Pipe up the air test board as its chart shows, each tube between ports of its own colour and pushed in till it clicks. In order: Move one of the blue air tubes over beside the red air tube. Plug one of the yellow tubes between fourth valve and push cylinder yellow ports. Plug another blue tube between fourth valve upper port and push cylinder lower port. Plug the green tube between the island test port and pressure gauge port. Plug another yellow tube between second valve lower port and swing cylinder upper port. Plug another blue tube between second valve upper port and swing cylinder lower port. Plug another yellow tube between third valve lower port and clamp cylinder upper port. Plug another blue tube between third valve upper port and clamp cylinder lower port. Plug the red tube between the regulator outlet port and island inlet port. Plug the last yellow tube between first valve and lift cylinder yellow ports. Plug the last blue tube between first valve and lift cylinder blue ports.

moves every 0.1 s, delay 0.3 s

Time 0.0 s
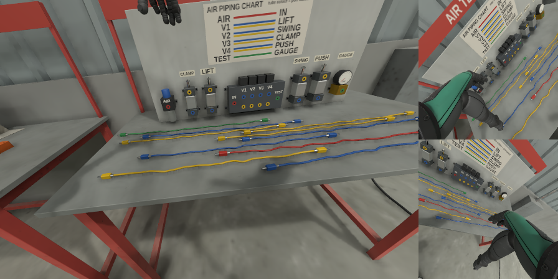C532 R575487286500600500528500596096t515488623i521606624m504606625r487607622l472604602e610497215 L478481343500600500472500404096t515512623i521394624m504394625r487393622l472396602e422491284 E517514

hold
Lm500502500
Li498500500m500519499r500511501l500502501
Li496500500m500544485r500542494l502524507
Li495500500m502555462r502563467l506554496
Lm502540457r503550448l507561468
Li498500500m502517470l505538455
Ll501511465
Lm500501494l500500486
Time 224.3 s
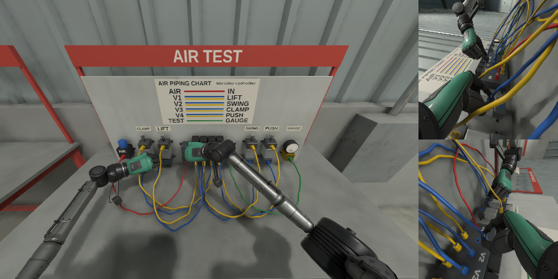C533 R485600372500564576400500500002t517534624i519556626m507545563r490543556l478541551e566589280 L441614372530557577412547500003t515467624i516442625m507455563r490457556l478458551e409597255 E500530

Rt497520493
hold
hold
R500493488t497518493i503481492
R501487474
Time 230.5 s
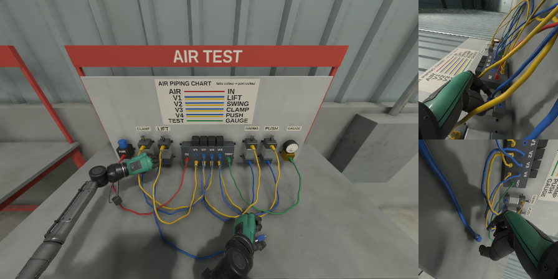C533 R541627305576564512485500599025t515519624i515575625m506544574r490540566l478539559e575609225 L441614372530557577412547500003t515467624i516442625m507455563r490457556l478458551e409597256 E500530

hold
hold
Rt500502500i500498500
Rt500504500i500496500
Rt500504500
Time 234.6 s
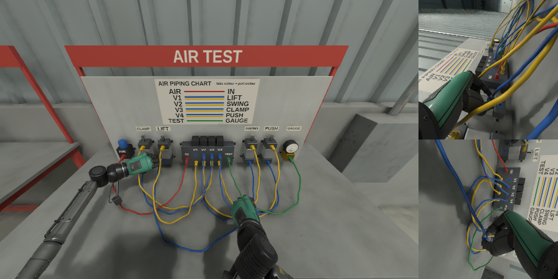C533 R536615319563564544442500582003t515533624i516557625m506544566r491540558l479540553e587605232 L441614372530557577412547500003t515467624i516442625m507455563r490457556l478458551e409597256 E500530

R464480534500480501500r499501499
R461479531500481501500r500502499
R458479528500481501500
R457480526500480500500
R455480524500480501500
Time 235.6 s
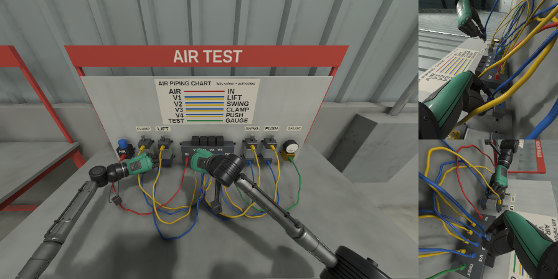C533 R495594354520564574403500526002t515534624i516557625m506545563r490543556l478542551e572596271 L441614372530557577412547500003t515467624i516442625m507455563r490457556l478458551e409597256 E500530

R501515529500492501500
R502511520
R501507510
Rt503516495i503485495
Rt503510497i502491497m500500499
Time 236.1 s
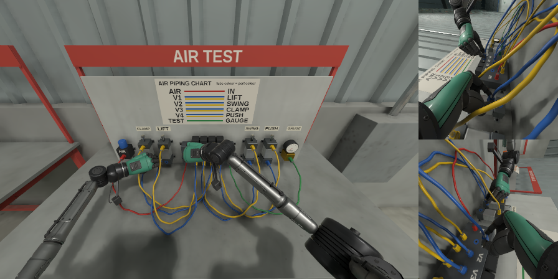C533 R485599370501564577400500501002t515534624i516557625m506545563r490543556l478542551e569589280 L441614372530557577412547500003t515467624i516443625m507455563r490457556l478458551e409597255 E500530

Rt502507498i501492498
hold
hold
hold
R498508502498501500500 L503507502495501500500
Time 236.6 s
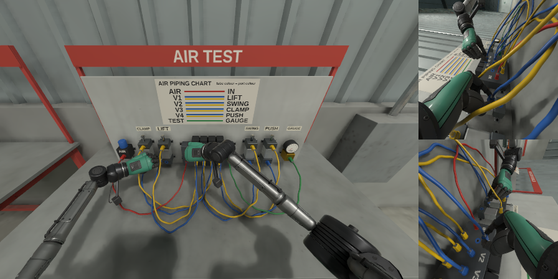C533 R485601372500564577400500500003t515533624i516558626m506545562r490543556l478542551e568588281 L441614372530557577412547500003t515467624i516443625m507455563r490457556l478458551e409597256 E500530

R496515505496501500500 L506514505491502500500
R496517507496501500500 L507516507490502500500
R497514508497501500500 L506514507491502500500
R498510507497500500500 L505509506494501500500
R499507506498500500500 L504506506496501500500
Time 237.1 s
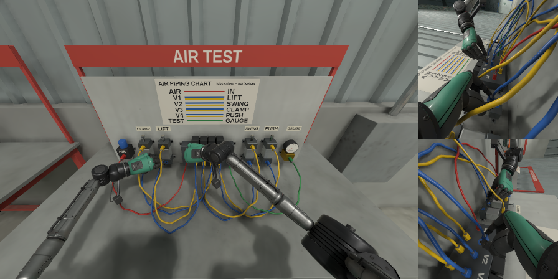C533 R484604373500566575400500501003t515533624i516557626m506545562r490543556l478542551e567588282 L442617373531561572412547499003t515467624i516443625m507455563r490457556l478458551e410596258 E500530

R499503505 L502503505
R499501504 L500501504t501489497i501510497
R500499502 Lt501487496i502512496
L500499501t502485495i503514495
Lt502483495i503516494
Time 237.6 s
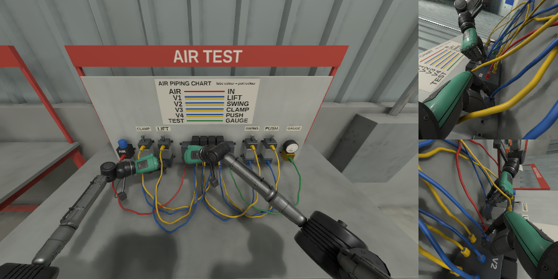C533 R483609377501569572400500501003t515533624i516557626m506545562r490543556l478542551e563587283 L444622376533568565412547496003t515467624i516443625m507455563r490457556l478458551e412594265 E500530

Lt503481494i503518493
Lt503480493i503520492
L500500501
R499501500 Lt503480492i500520491
R499501501 L499501501
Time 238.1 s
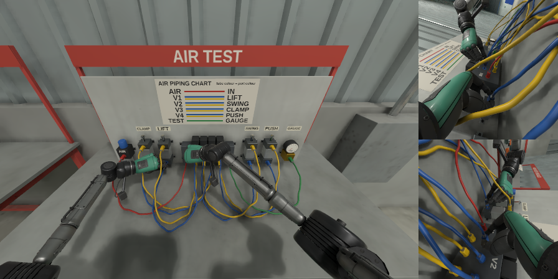C533 R483609377501569572400500501003t515533624i516557626m506545562r490543556l478542551e563587283 L444622377533568565412547496002t514466624i517442626m507455563r490457556l478458551e412593265 E500530

R499500503 L499501503
R500499506 L500500506t507485495i491515494
R501500508 L501500509
R502500509 L502499509
Li501520491
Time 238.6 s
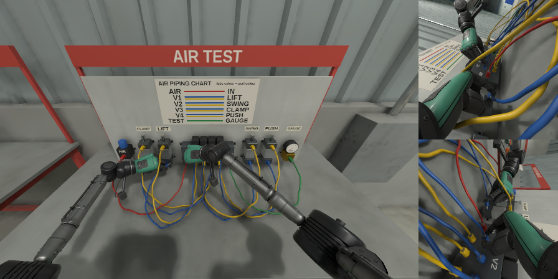C533 R483609378501569572400500501003t515533624i516557626m506545562r490543556l478542551e562586284 L444622378533568565412547496000t508459621i528447625m507455563r490457556l478458551e413593266 E500530

Rt500510497i502489496
Rt500512496i502487495
Rt500514495i502486494 Lt515479494i503514493
Rt501516495i503484494 L499498506
Rt500518494i503483493
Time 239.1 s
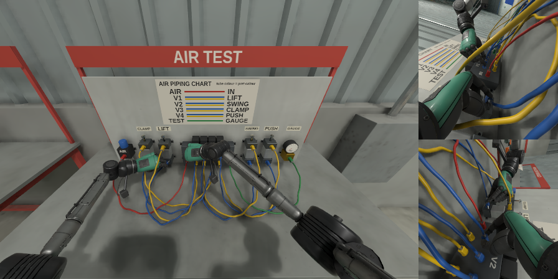C533 R483609381501569572400500501003t516533624i516557626m506545562r490543556l478542551e562585286 L444622380533568565412547496000t502466623i517449624m507455563r490457556l478458551e414592269 E500530

R501501505t501524490i504477489m500500501
R501500507t502529487i505471485
R500499509t503530487
R501500510i505470484
R502501512
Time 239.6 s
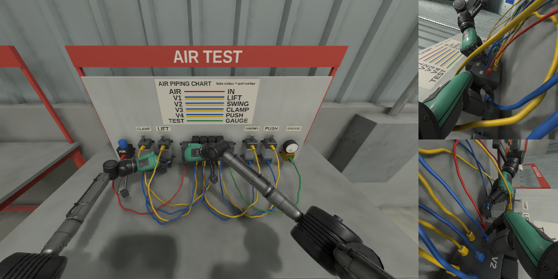C533 R483609381501569572400500501002t516534623i517557625m506545563r490543556l478542551e561585286 L444622380533568566412547496000t504463622i522449624m507455563r490457556l478458551e414592268 E500530

R504501513
R504502513t501529487 L501501504498501501500
R503502512
R503502512
R503502513 Lt514483495i498515493
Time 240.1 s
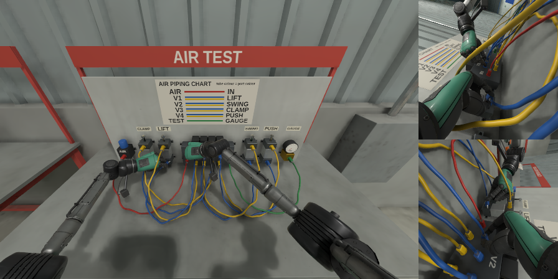C533 R483609383500570572400500501002t518534624i516556625m507545563r490543556l478542551e560583287 L444622380533568566412547496000t504463622i522448624m507455563r490457556l478458551e414592269 E500530

R503501513
Lt511483494
Li491513494
hold
Li494517492
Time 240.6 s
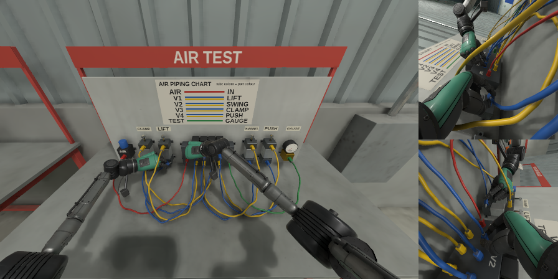C533 R483609384500570571400500501002t519534624i516556625m507545563r490543556l478542551e559583288 L444622381532568566412547495000t507460622i528449624m507455563r490457556l478458551e414592270 E500530

L499500502500500500500
L498500493501500500500
L498498483503500500500
L495490482507499500500t513486497i497514494
L492484488510498500500t512492499i496508496
